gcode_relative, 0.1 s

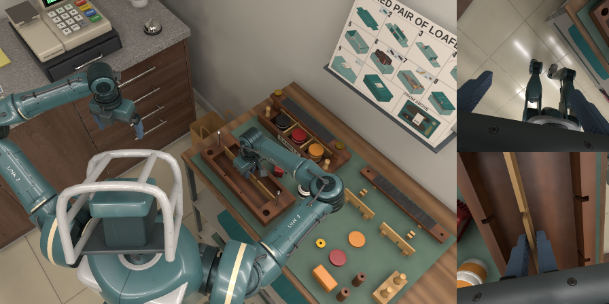R 484 -141 58, 1 1 -100, -82 57 0, 13. L 356 216 344, 0 0 -100, 0 -100 0, 110. Base. Camera -206 -276 1254, 53 16 -83, 28 -96 0

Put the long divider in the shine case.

T1 G91 G1 X0.0 Y0.0 Z0.0 A0.0 B0.0 C0.0 S17.8
